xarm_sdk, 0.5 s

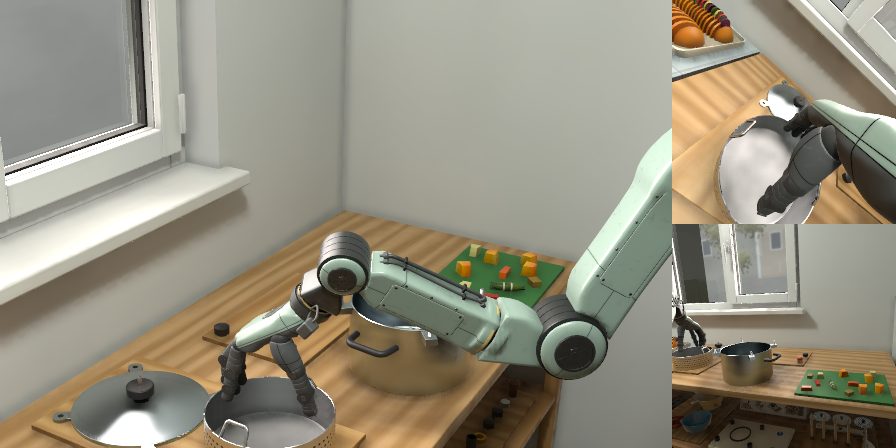R 504 439 889, -5 -2 -100, 92 38 -6, 115, tips 19 -13 147, 27 122 150, 5 123 150, -17 123 145. Base. Camera -448 1210 1662, 67 -64 -37, -68 -73 2
arm.set_servo_cartesian([504.0, 438.7, 888.6, -176.8, 0.1, 112.6])
arm.set_gripper_position(850)
arm.move_thumb(19.2, -13.1, 147.1)
arm.move_index(27.0, 122.3, 150.0)
arm.move_middle(5.2, 122.5, 149.6)
arm.move_ring(-16.6, 122.7, 145.0)
base.move(0.0, 0.0, 0.0)

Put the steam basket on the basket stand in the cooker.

arm.set_servo_cartesian([503.5, 441.5, 886.2, -177.1, -0.1, 112.7])
arm.move_thumb(20.0, -13.2, 147.3)
arm.move_index(27.0, 125.5, 149.2)
arm.move_middle(5.2, 126.2, 149.6)
arm.move_ring(-16.6, 126.6, 145.0)
base.move(0.1, 0.0, 0.0)
